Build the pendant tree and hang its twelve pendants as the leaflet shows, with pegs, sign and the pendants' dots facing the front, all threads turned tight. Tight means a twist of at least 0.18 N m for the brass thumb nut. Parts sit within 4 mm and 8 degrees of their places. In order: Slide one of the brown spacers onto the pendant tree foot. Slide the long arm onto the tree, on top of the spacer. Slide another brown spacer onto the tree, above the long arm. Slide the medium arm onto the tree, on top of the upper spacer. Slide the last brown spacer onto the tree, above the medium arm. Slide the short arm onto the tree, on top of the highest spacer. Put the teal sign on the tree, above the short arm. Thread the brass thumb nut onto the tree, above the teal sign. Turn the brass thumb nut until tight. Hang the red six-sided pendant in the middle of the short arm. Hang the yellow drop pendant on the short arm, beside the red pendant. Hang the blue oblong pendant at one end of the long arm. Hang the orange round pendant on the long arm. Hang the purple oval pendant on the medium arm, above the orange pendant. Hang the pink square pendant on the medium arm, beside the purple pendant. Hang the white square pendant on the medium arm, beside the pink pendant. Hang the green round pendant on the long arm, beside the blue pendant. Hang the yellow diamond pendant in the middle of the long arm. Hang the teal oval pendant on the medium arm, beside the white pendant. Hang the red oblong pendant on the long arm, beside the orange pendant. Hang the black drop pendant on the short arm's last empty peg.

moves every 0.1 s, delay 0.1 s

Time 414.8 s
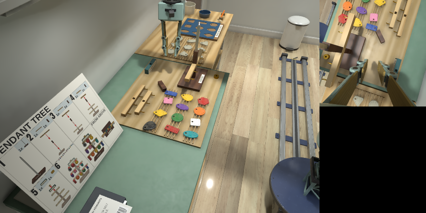C543 R514666534501599485402504518036e606528500

hold
hold
hold
hold
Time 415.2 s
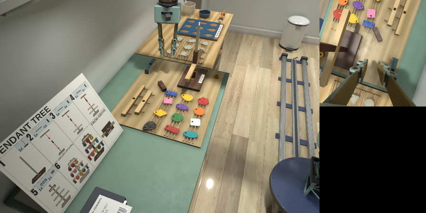C543 R512667534500599488401502517036e606528500

B500504499
B500511497
B500519495
B500527494
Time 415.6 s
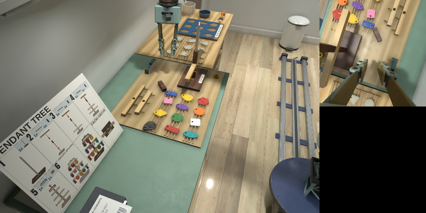C543 R511667533500599488402502517036e605527497

B500535492
B499543490
B499549488
B499554487
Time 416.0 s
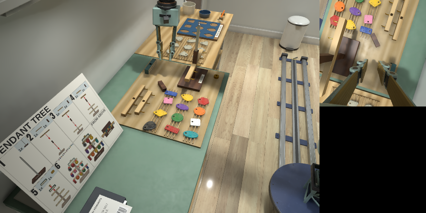C543 R509667524499599487402502520036e601528485

B498559486
B497564485
B496567484
B496570483
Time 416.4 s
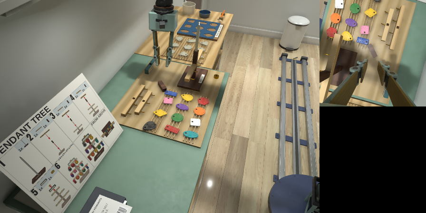C543 R504667510499599488403502524036e595527466

B495571483
B493572482
B492571483
B493570483
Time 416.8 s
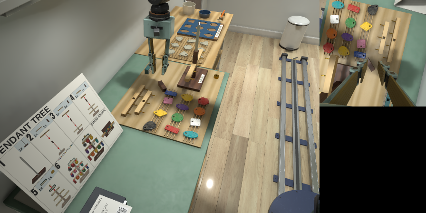C543 R500667493498599488404502529036e588527445

B492567484
B491563484
B491559486
B491555487
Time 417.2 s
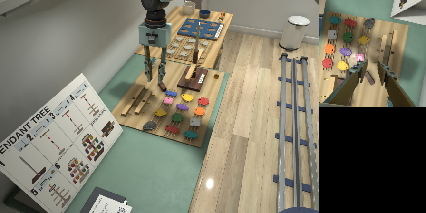C543 R496667477498599488406502533036e582527425

B491549488
B492542489
B494535491
B495529493
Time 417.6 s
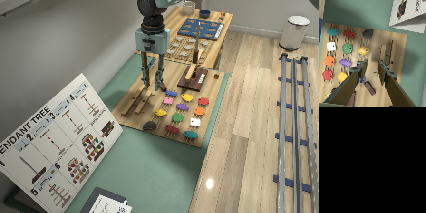C543 R493667465497599488407502536036e578527412

B495521495
B497513497
hold
hold
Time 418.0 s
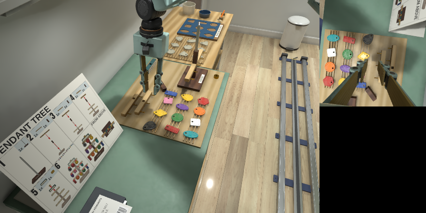C543 R492667460497599488407502537036e577527407

hold
hold
hold
hold
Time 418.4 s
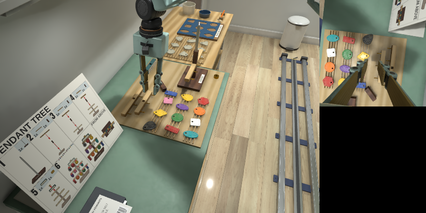C543 R492667460497599488407502537036e577527407

R493501504501500500500
R485504509
R473509516503499499500
R464515522505499499500
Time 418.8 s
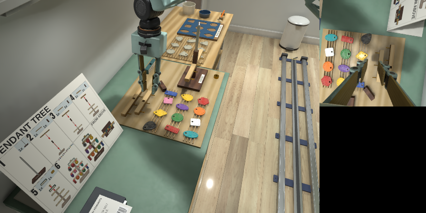C543 R488668463498599489407502537036e573533408

R460520524507499499500
R462525522507499499500
R472522516506499500500
R482517511505499501500
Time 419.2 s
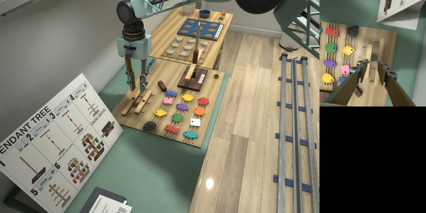C543 R473676472501600496407502536036e562554411

R492508505
hold
R500501500502500501500
hold
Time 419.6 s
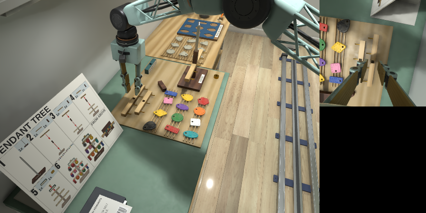C543 R470679474500600499406501535036e561555411

hold
R499505500500500500500
R500511500
R500521501
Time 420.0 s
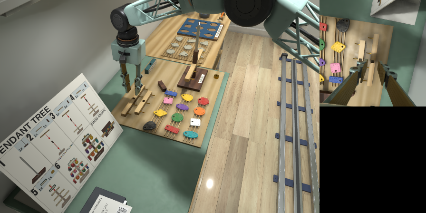C543 R470680474500600500406500535036e561556411

R500526501
R500526501
R500521501
R500513500
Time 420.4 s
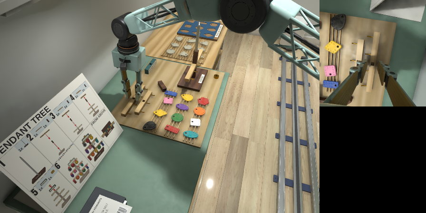C543 R470690474501600500406501535036e559561412

R500508500
hold
hold
hold
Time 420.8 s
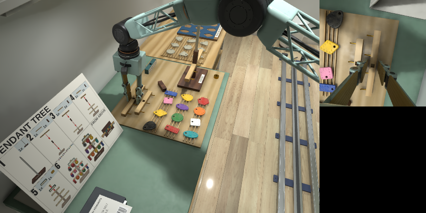C543 R470693474500600500406500535036e559562412

hold
R500500500500500500478
hold
hold
hold
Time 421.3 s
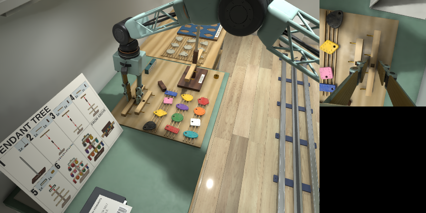C543 R470693474500600500406500535029e559562412

hold
hold
hold
R500500500500500500490
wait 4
R500496500
R500491500
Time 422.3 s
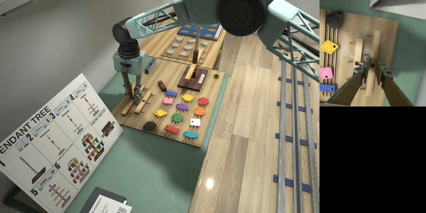C543 R470693474500600500406500535021e559562412

R504479502
R509469504500500501500
R518460508
R527455513500500501500
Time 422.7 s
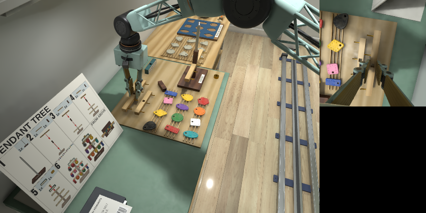C543 R474681476499600501406498535021e564552411

R534456517500500501500
R537456518
R536457519
R536457519499499499500
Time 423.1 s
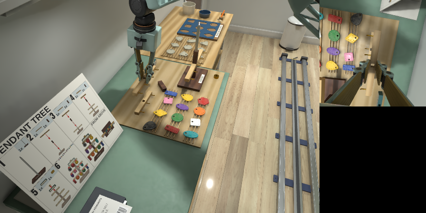C543 R488664483496600501406496535021e576534413

R535456519
R535454519500500499500
R534454519
R533454520500500499500
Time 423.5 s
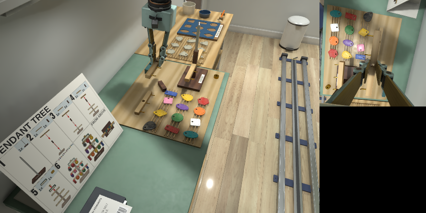C543 R502645490496600502406495534021e588521414

R533455520
R533456521
R533455521
R534456522
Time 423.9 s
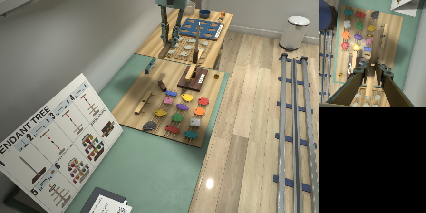C543 R516627499495600501406495534021e599512415

R535458523
R537461524500500498500
R539465526
R541471527499501497500
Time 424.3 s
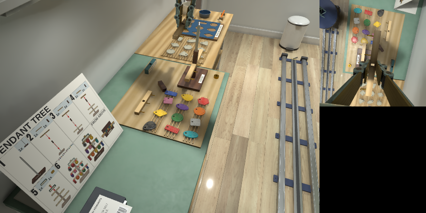C543 R531610508496600501406496534021e609507417

R540483526499501497500
R535494522499501497500
R524502515
R513505508
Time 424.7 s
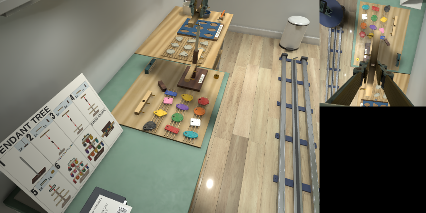C543 R545606517498600500406499535021e615507422

R504505503501500498500
hold
R499500500500500499500
hold
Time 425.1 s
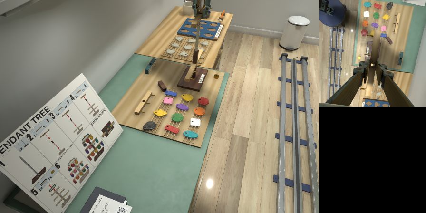C543 R546607518500600500406500535021e615508422

hold
R500502499
R500504499
R499507499
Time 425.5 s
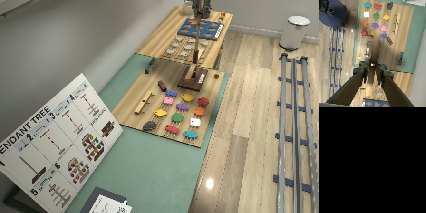C543 R546608518500600500406500535021e615508423

R499509499
R499512499
R500512500
R500513500
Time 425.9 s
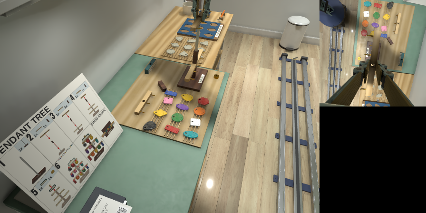C543 R546612517500600500406500535021e614509423

R500512500
R500510500
R500509500
R500512500
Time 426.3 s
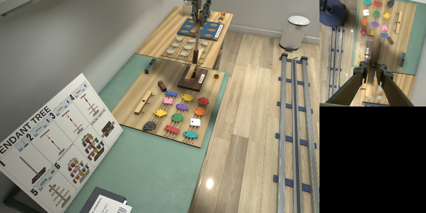C543 R546617518500600500406500535021e614509423

R500518500
R500528500
R500537500
R500543500
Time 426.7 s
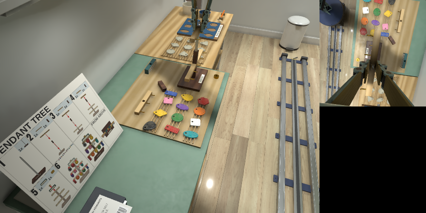C543 R546627518500600500406500535021e613512425

R500544500
R500540499
R500534499
R500524499
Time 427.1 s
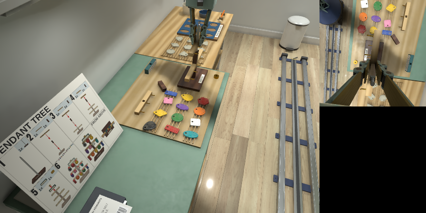C543 R546644518500600500406500535021e610516428

R500517500
R500509500
R500505500499500500500
hold
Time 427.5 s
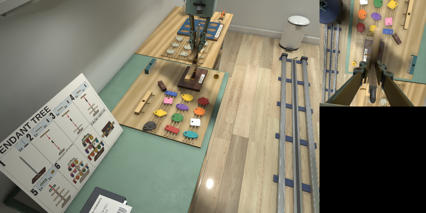C543 R546649518500600500406500535021e610518429

hold
R500500500500500500500
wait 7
R500500500500500500515
hold
hold
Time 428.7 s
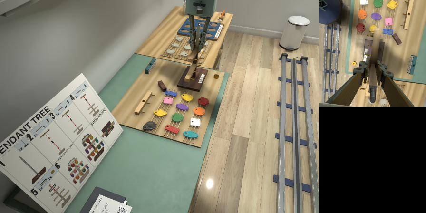C543 R546649518500600500406500535021e610518429

hold
hold
hold
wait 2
R500497500
